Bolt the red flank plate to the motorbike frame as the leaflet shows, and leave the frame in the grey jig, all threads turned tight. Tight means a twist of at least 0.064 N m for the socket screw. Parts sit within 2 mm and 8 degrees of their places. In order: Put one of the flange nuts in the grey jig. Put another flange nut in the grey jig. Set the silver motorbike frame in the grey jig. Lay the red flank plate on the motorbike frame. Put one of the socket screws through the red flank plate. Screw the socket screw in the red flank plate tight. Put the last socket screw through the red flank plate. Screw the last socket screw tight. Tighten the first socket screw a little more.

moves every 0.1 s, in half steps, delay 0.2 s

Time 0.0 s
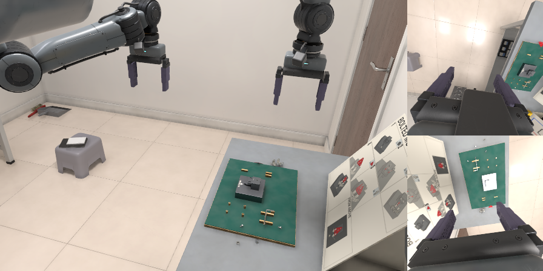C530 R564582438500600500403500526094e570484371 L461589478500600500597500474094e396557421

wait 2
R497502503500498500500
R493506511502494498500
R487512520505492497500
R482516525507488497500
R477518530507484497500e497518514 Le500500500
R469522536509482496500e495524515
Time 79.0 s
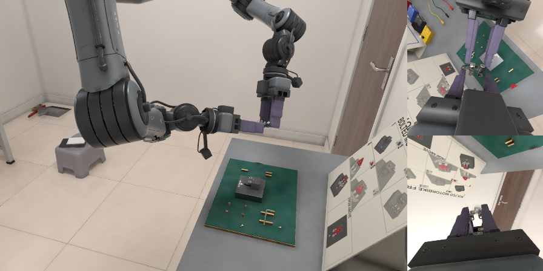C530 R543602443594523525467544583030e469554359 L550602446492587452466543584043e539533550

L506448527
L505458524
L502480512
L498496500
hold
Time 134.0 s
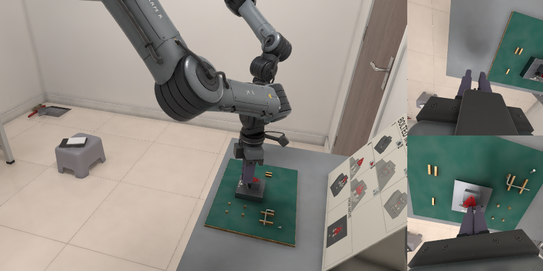C530 R537644438500600500505500400007e497550379 L551631497500600500480500402020e533532563

R502500508502568500506
hold
R500500502500502500500
hold
hold
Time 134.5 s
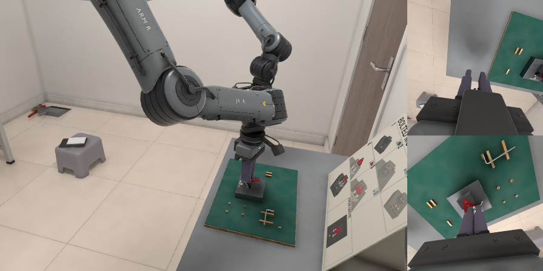C530 R538644439500600500444500417007e490557384 L551631497500600500480500402020e533532563

R500500500500492500500
R499500496500450500500
R498500490500406500500
R500500488500386500500
R500500488500384502500
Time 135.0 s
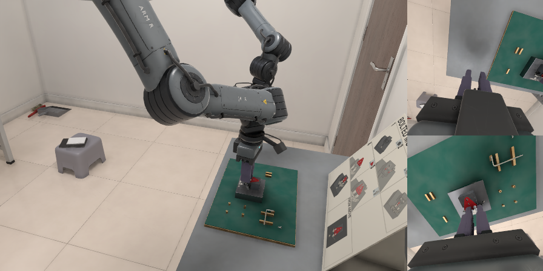C530 R538644439500600500468500405013e491555383 L550631497500600500480500402020e533532563

R502498491500384502500
R506498491500384500500
R508500490500384500500e533470491
R509500492500384500500e532470495
R509500496500384502500e535466501
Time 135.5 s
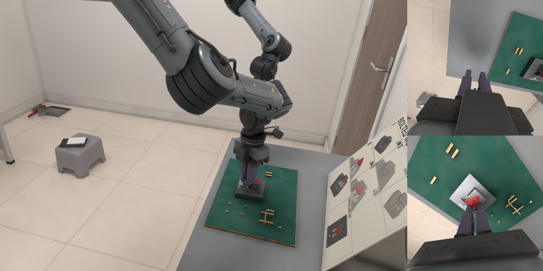C530 R538644436500600500571499430013e502546378 L551631497500600500480500402020e533532563

R512500498500392502500
R508500498500432500500
hold
hold
R498500500500500500500
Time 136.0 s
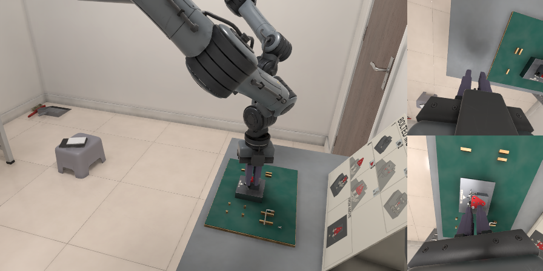C530 R541644435500600500600500508013e511538378 L551631497500600500480500402020e533532563

R500500500500500500488
hold
hold
hold
hold
hold
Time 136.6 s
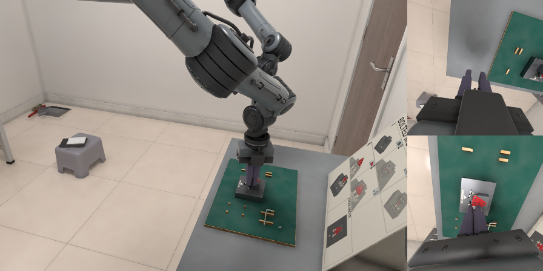C530 R540644435500600500600500508006e511538378 L551631497500600500480500402020e533532563

R498500500500508500500
R494500501500550500500
R490500502500594500500
R489500504500612500500
R491500506502616500500
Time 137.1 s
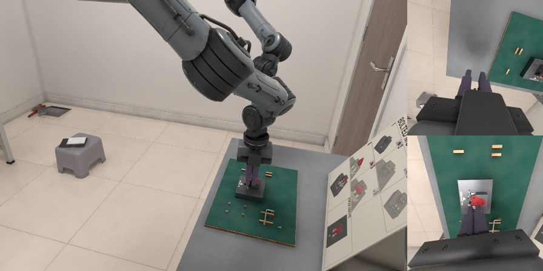C530 R540644435500600500598500481006e509539377 L551631497500600500480500402020e533532563

R492500510502616500500
R494500511500616500500
R497500513500616500500e459538517
R499500513502616500500
R502500512502616500500
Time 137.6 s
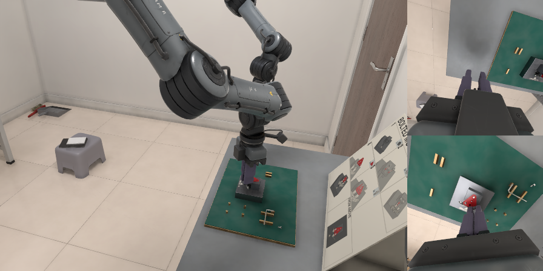C530 R537644438500600499516499401006e497551379 L551631497500600500480500402020e533532563

R504500511502608500510
R504500507500568500506
R501500504500524500500
R500500502
hold
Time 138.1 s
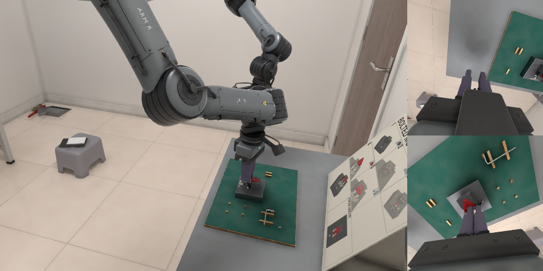C530 R538644439500600499445499417006e490556383 L550631497500600500480500402020e533532563

hold
R500500500500490500500
R499500496500450500500
R498500490500406500500
R500498488500388500500
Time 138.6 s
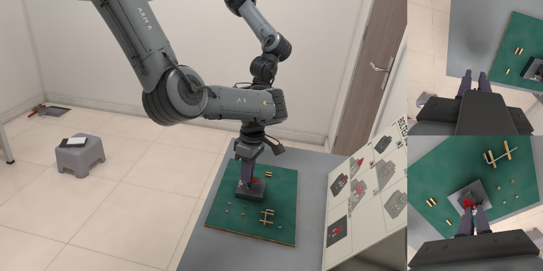C530 R538644440500600500452500413012e491556383 L550631497500600500480500402020e533532563

R500500488500384500500
R502500489500384500500
R506500489500384500500e532468489
R509500492500384502500e531468494
R509500494500384502500
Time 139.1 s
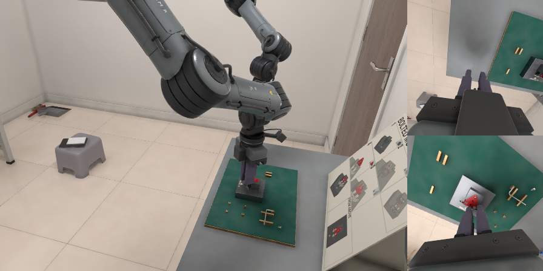C530 R538644437501600500554499416012e500548378 L550631497500600500480500402020e533532563

R509498496500384500500
R510498498500392500488
R506500499500432500500
R502500500500476500500
hold
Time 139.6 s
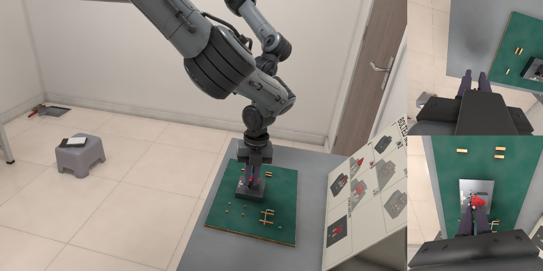C530 R540644435500600500600500504012e510538378 L551631497500600500480500402020e533532563

hold
hold
R500500500500510500500
R496500501500550500500
R492500502500594500500
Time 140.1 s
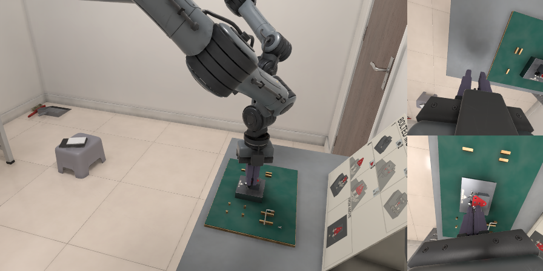C530 R540644435500600500600500507006e511537378 L551631497500600500480500402020e533532563

R491500506500614500500
R491500508500616500500
R494500509502616500500e458540503
R494500511502616498500
R498500511500616498500
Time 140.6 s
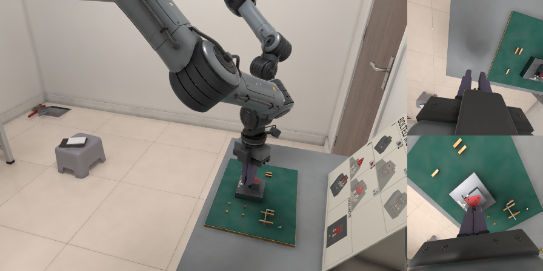C530 R538644436500600500557500418006e501547378 L550631497500600500480500402020e533532563

R500500512500616500500
R502500512502616500500
R504500511502608500510
R504500507500568500507
hold
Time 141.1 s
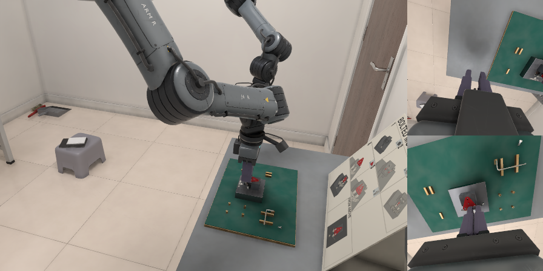C530 R538644439500600500462500407006e493554381 L550631497500600500480500402020e533532563

hold
R500500498500492500500
R497500495500450500500
R498500492502406500500
R500500488500386500500
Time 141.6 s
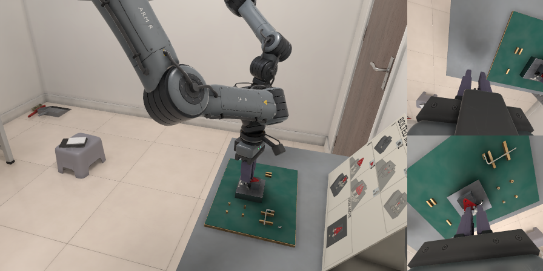C530 R538644440500600500451499413013e491556383 L550631497500600500480500402020e533532563

R500500488500384500500e531472481
R502500491500384500500
R504500491500384500500
R508498490500384500500
R509500492500384502500
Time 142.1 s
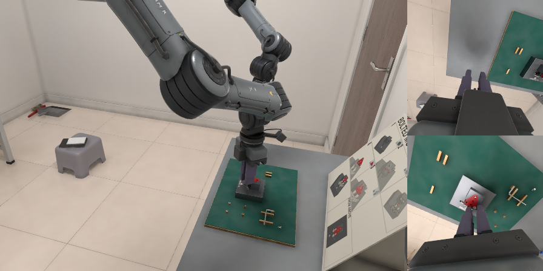C530 R538644437501600500563499422013e502546377 L550631497500600500480500402020e533532563

R509500496500382502500
R510500500500392500500
R508500498500434500500
R502500500500476500500
hold
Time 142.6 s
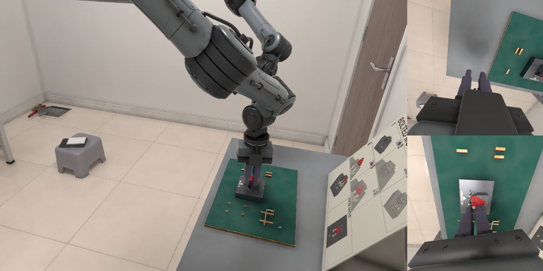C530 R540644435500600500600500504013e510538378 L551631497500600500480500402020e533532563

hold
R500500500500502500487
hold
hold
hold
